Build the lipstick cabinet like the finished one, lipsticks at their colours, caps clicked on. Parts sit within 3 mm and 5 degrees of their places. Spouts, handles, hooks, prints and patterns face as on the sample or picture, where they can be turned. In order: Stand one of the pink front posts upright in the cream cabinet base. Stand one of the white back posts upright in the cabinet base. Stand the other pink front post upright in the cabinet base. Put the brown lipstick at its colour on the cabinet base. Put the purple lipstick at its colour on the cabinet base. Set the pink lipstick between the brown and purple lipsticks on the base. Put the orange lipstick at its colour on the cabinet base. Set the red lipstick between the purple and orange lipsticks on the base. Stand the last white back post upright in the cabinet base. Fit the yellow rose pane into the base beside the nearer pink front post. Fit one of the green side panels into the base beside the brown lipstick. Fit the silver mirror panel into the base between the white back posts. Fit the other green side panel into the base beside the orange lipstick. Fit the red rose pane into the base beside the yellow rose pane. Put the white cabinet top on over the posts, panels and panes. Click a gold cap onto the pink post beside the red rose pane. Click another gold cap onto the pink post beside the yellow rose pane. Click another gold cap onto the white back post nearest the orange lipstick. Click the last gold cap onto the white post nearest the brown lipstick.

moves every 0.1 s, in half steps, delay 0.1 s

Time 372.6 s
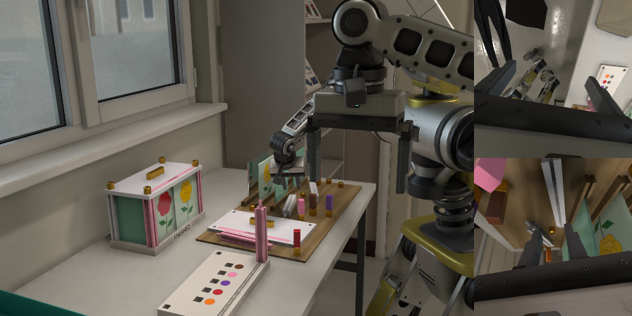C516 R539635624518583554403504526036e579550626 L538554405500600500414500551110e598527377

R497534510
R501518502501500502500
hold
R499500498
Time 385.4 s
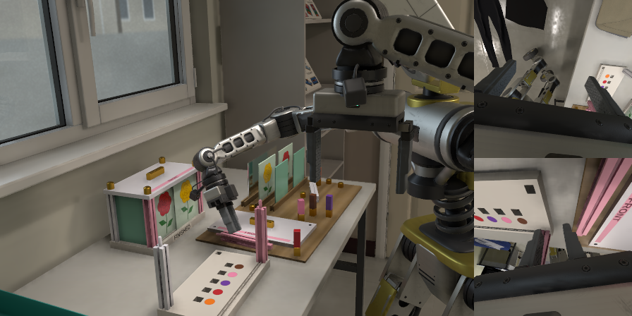C516 R494637550538584462538523590032e534572604 L538554405500600500414500551110e598527377

R524516542520518478500
R523518539518516479500
R516518526513510484500
R509516514508506493500
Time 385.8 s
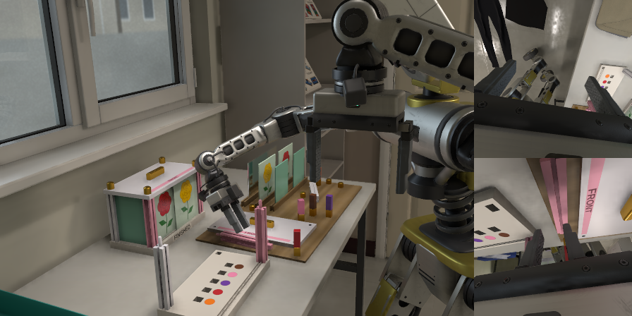C516 R499640559548582469552503586032e535573604 L538554405500600500414500551110e598527377

R504510505
R501504502
hold
hold
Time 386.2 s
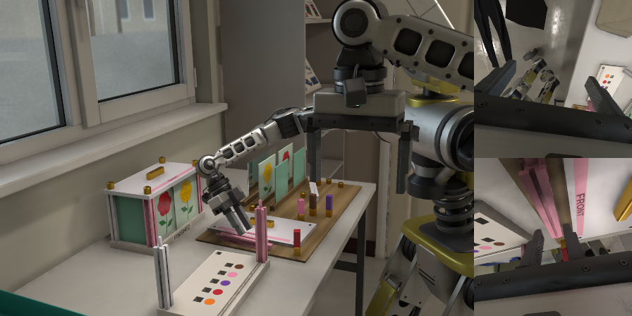C516 R499642560548582470553500585032e535573604 L538554405500600500414500551110e598527377

R499508498
R500516500499500498500
R500528500e492504490
R502536499
R500530500
